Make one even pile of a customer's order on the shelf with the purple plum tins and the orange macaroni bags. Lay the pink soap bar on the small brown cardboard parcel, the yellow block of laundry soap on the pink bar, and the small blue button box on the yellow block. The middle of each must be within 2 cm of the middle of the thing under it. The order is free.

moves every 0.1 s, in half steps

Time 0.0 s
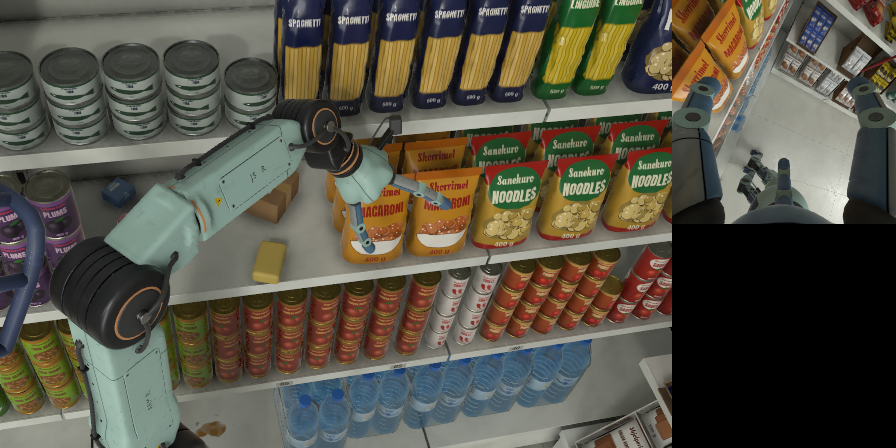C550 R544723447563577512518501402142t500418647i571541647m429541647e450679371

hold
R500506500
R500520500e498520501
R500534500e498540501
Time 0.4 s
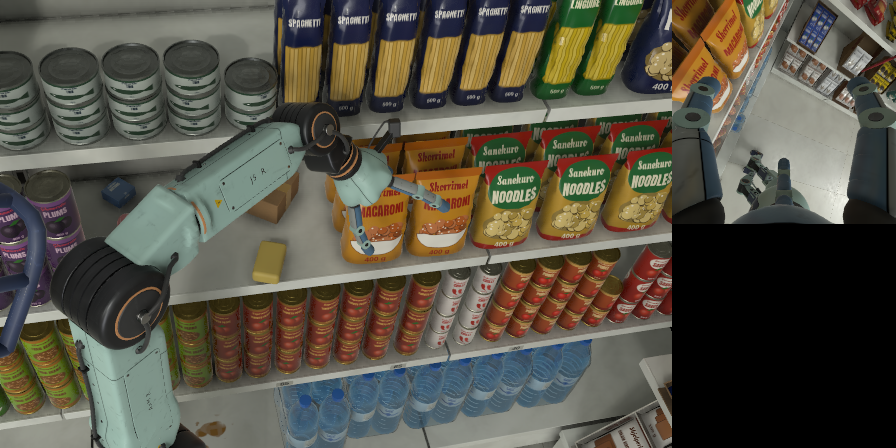C550 R543727448563577512518500402142t500418647i571541647m429541647e450680371

R500546494e497552503
R500548494500500500500e498548501
R498546504e498544501
R500542506e498542501
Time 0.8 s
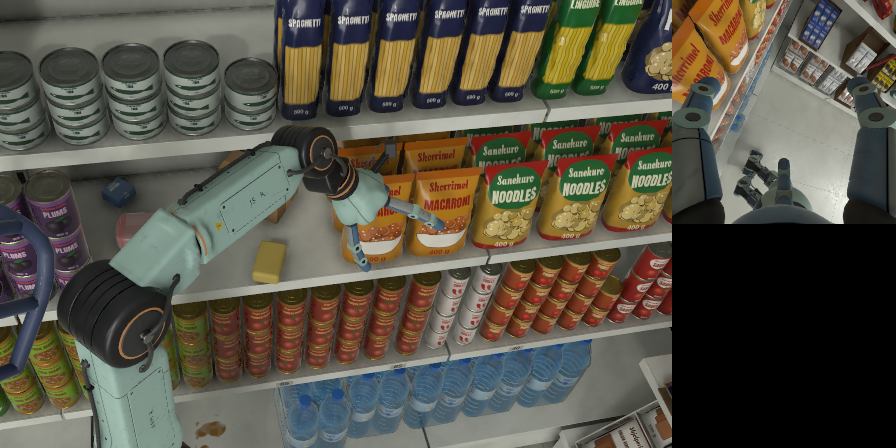C550 R544737447563577512518500402142t500418647i571541647m429541647e449690371

R500536500e498542501
R500536497e497542500
R500540500e498542501
R500536503e498540501
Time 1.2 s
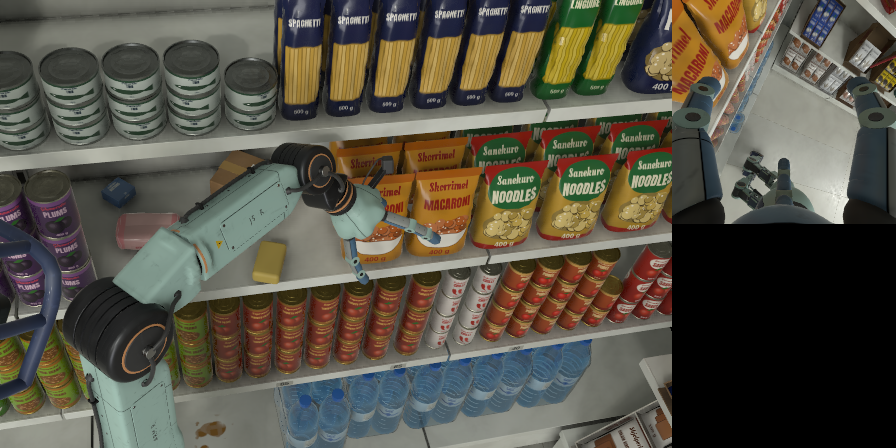C550 R544744447563577512518500402142t500418647i571541647m429541647e449700371

R501526502e498540501
R500512500e497524500
hold
hold
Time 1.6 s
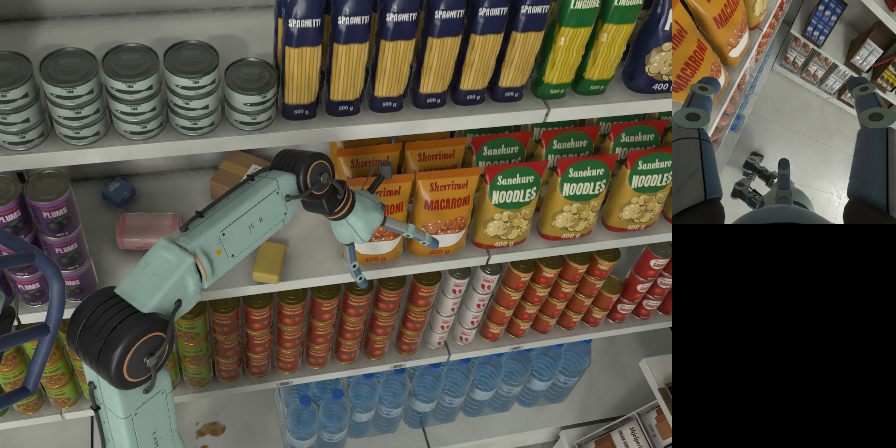C550 R544748447563577512518500402142t500418647i571541647m429541647e449705372

hold
hold
R487506503501494504500t500501500i499500500m501500500
R469514510498486510500t500507502i491495503m509495503
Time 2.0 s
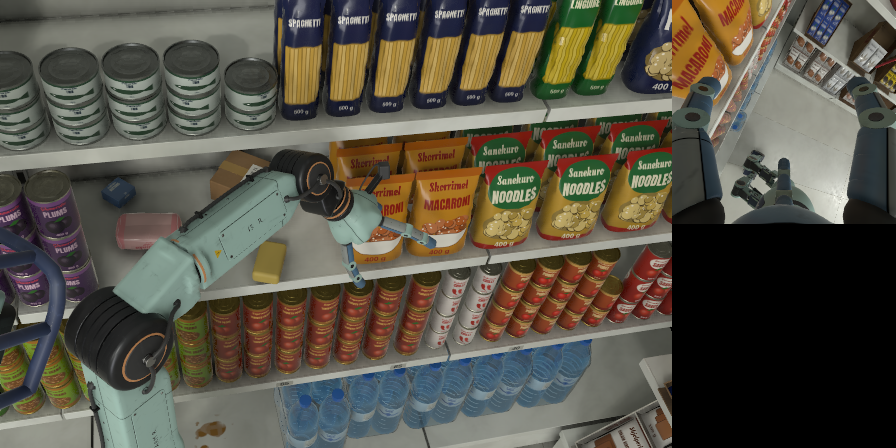C550 R541749448561578514522501402142t500419647i570541647m430541647e449705371

R451524513497478515500t500504500i497498500m503498500
R438530519497472521500t500510503i488493504m512493504
R424534525498468525500t500501499i500500498m500500498
R417540529499464527500t500505501i492496502m508496502
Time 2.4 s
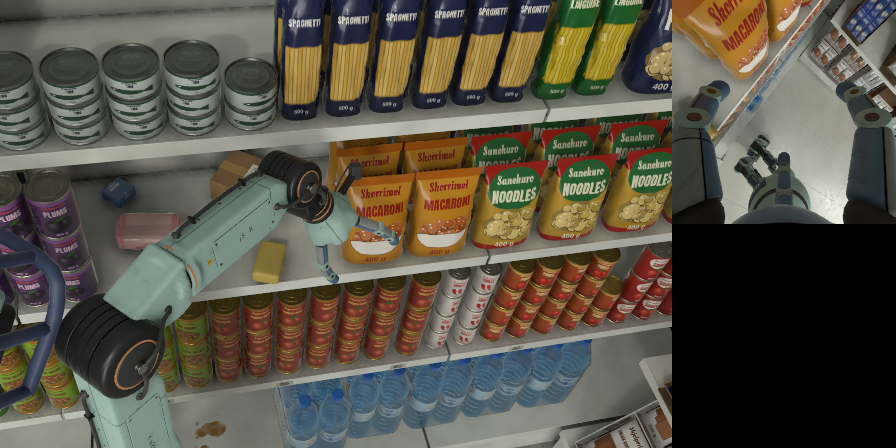C550 R526756453544587524542504409128t500426648i562536649m438536649e447705368

R416540528501464526500t500516502i478487502m522487502
R416540528502464527500t500502499i500500498m499500498
R415540530504464529500m494503496
R414540532504464529500t500501498i501501498m499501498
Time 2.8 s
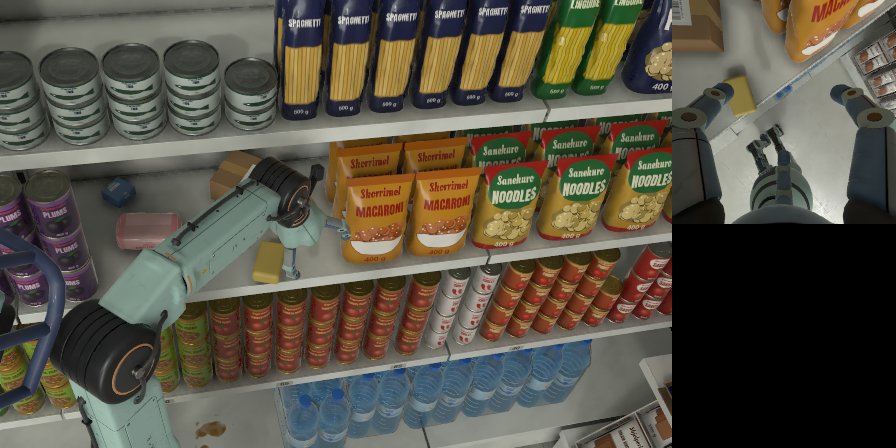C550 R507765460519592534563515424120t500430648i558534648m442533648e446705366

R414540532504464529500t500500499i503502498m497502498
R417538532505466527500t500510500i488493500m512493500
R415538533507466526500t500499499i502501499m498501499
R414538532507466526500t500500499
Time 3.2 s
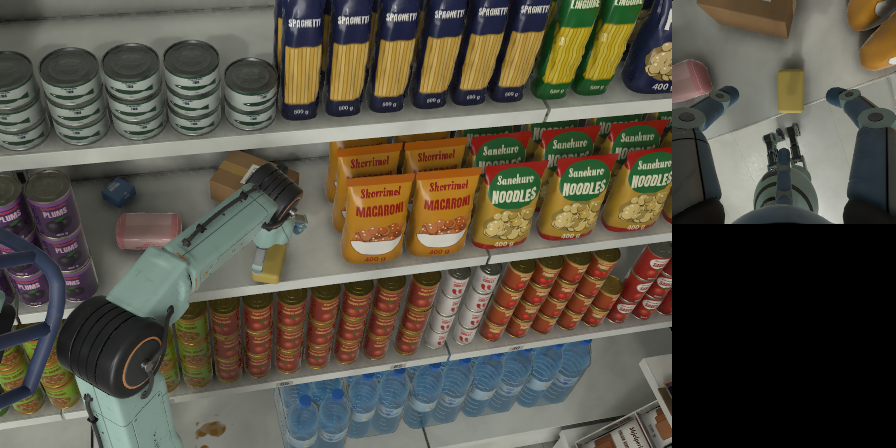C550 R487773467492592539576531443108t500436647i553531648m447531647e447705368

R412536533505466527500t500498499i504502499m496502499
R414534535505468527500t500501500
R412532536504468526500t500509501i489494501m511494501
R412530536504468523500t500503500i498499500m502499500
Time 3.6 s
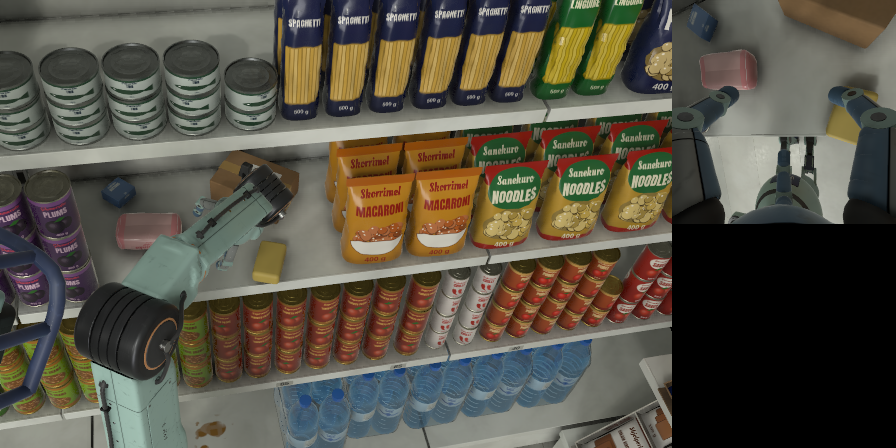C550 R467780475466587536581547463103t500440647i551530647m449530647e451705374

R411526537503466521500t500510500i490494500m510494500
R412522539500466518500t500497499i504502499m497502499
R409520539497468518500
R409520539497470515500
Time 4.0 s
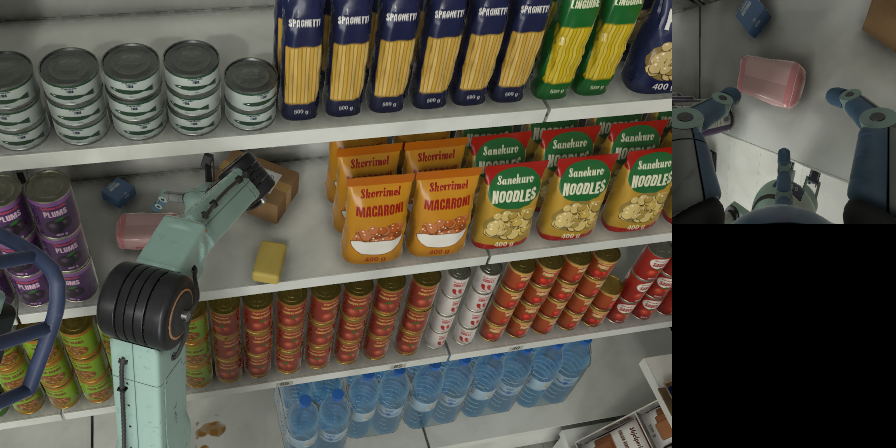C550 R447785483448582525580557483105t500439646i552530647m448530647e455708386

R418518536496472511500
R428514530495474510500
R446512523495482507500
R465510514497490505500
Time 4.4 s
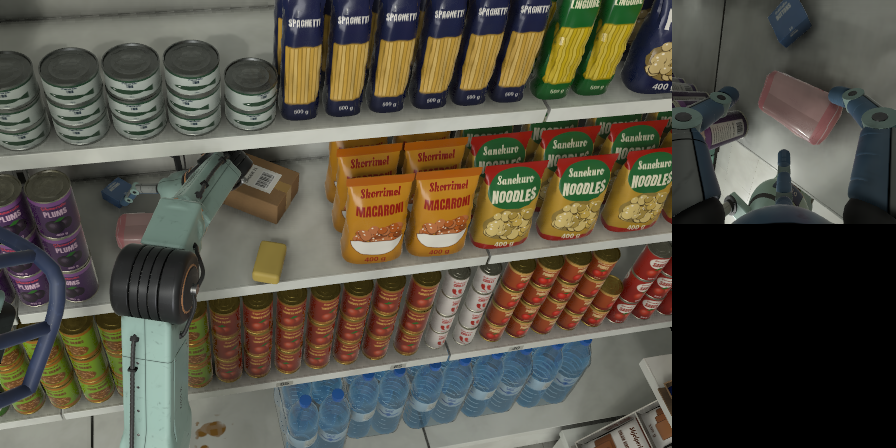C550 R433788488440579513579561494108t500438646i554531647m447531646e455713397

R481504506498494504500
hold
hold
hold
R485506507497494500500
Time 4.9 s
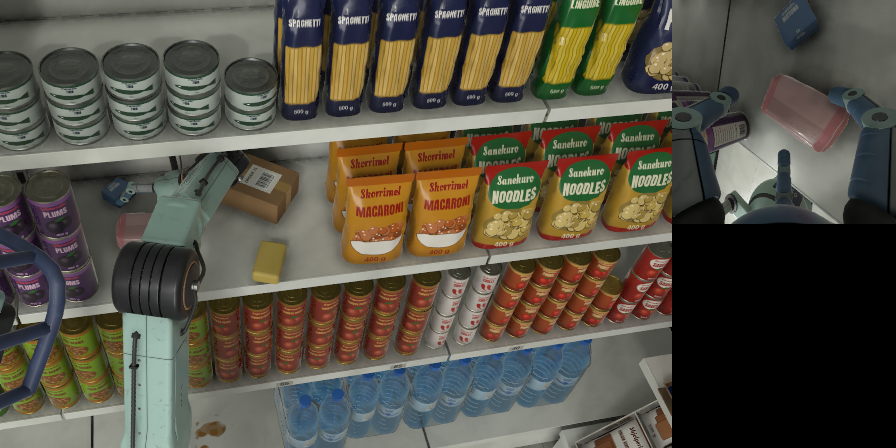C550 R431788489439578511579562495108t500438646i554531647m447531646e455714399

R471512512492486499500
R472522511492488499500
R482532507496494501500
R490532501498498501500
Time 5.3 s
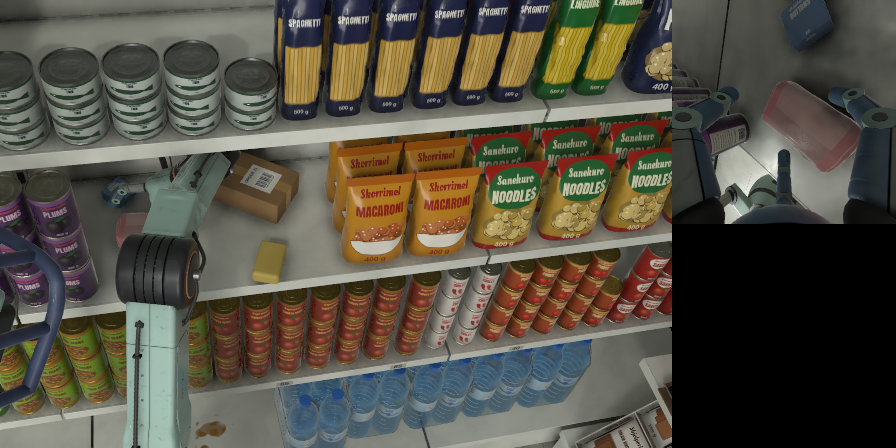C550 R426793491439579503579561498108t500438646i554531647m447531646e454717406

R494528500t500509500i495497500m506497500
R498516501t500515500i489494500m511494500
R500508500m511494500
Rt500506500i489494500m511494500
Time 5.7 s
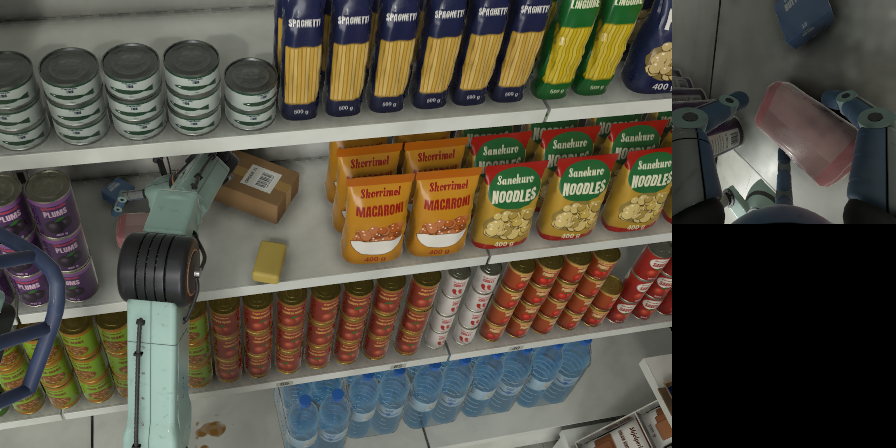C550 R425797491438579502579562498087t500450646i545526647m455526646e454718407

R500502500t500502500i490494500m499500500
Rt500502500i501500500m498501500
R500502500t500511500i501501500
Rt500502500i496499499m506497500
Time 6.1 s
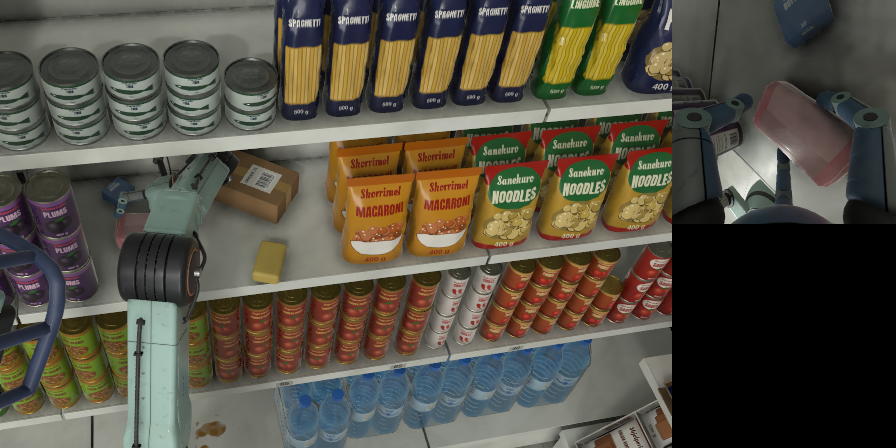C550 R425797491438579502579562498082t500455646i543524647m454526646e454718407

Rt500503499i490495499m511494499
Rt500504499i485492498m516491498
hold
hold
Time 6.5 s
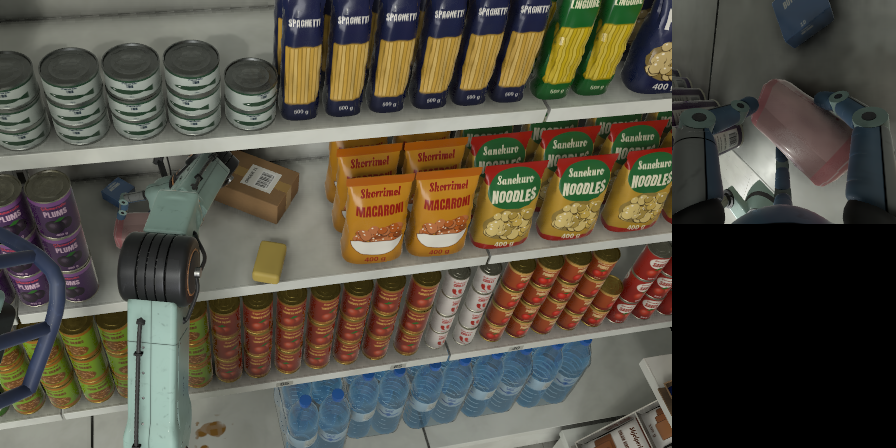C550 R425797491438579502579562498073t500461646i542521647m457521646e454718407

hold
hold
hold
R503486500
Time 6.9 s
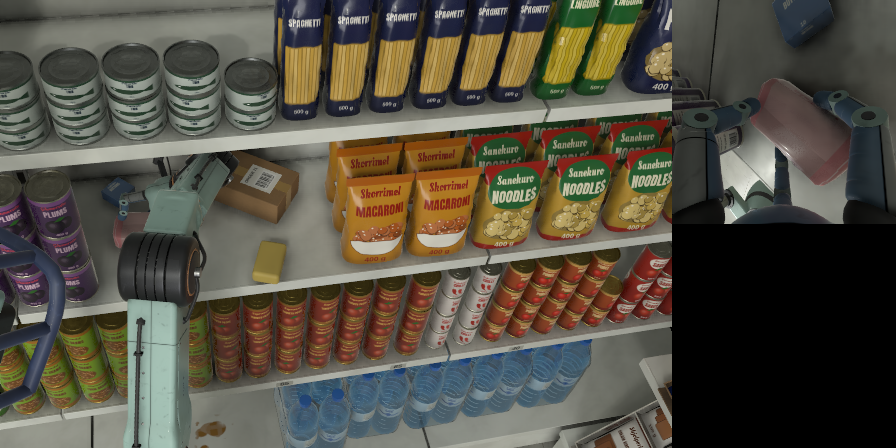C550 R425797491438579502579562498072t500462645i542520647m457521646e454718407

R506472500
R513462502500500503500
R525456508498502507500
R548454519497504515500
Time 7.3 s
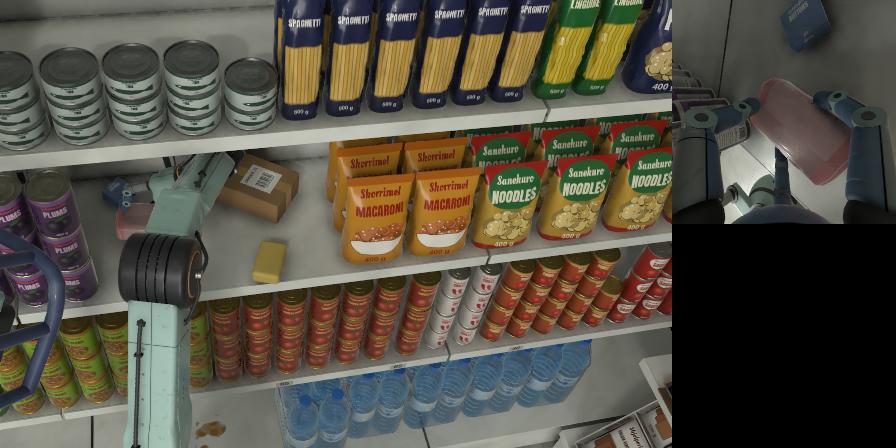C550 R428790492437577503577563497072t500462645i542520647m457521646e456718407

R570454529499506520500
R581456536501510520500
R582458537502512517500
R583462545502512511500
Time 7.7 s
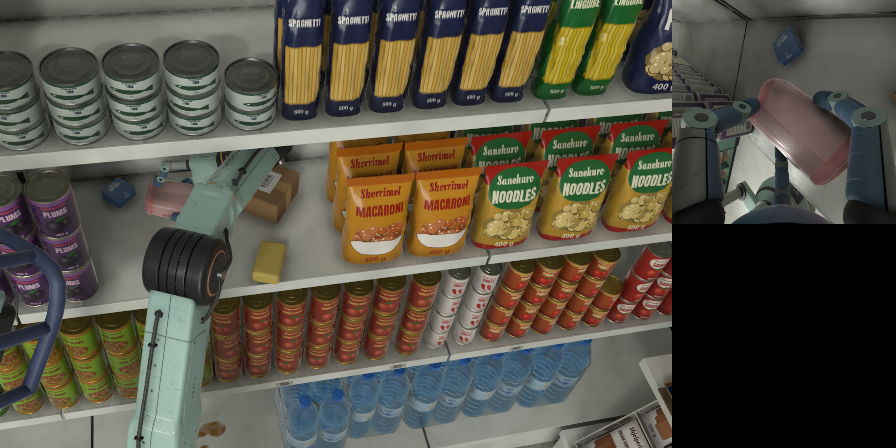C550 R445779499427568508567574492072t500462645i542520647m457520646e464722412

R581470552502514506500
R579482558502520499500
R575492560499524493500
R566498559498526489500
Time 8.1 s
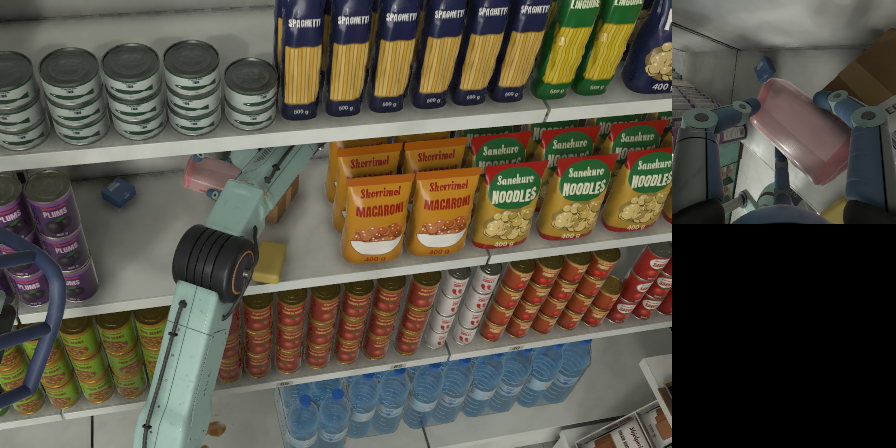C550 R463775511428568518566574483072t500462645i542520647m457520646e473731420

R560504557497528487500
R542506543497524490500
R526506528498516491500
R513502515499510496500
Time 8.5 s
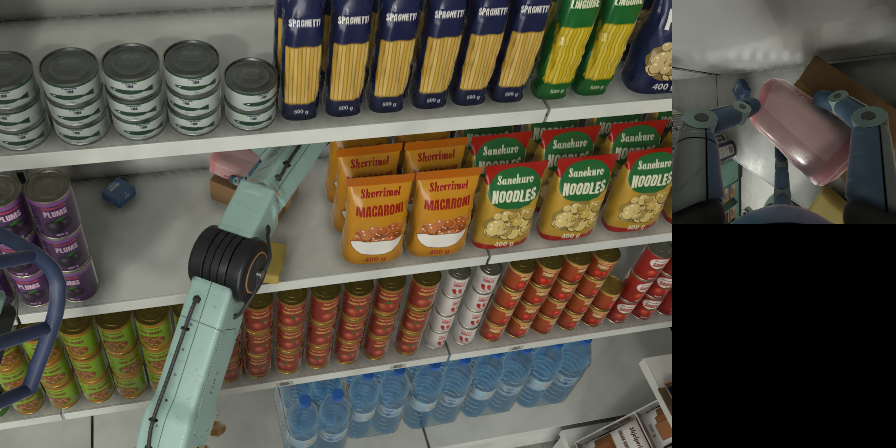C550 R473776521438574527567568470072t500462645i542520647m457520646e477737425

hold
hold
hold
hold
